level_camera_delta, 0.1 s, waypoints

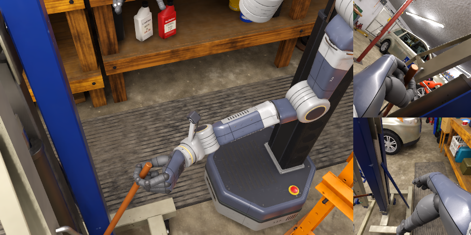R -97 506 780, 6 76 -64, -100 5 -4, 96, tips 15 -12 123, 21 106 124, 4 106 125, -13 107 122, -28 104 102. L -105 703 383, -98 -2 -18, -18 28 94, 0, tips 18 -45 107, 19 -53 110, 6 -45 62, -10 -43 56, -22 -42 51. Camera 1658, 0 78 62, 100 0 0

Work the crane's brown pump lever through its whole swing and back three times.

R501500500 L529519507497501512500t503481486i504517486m500500500r500500500l500500500
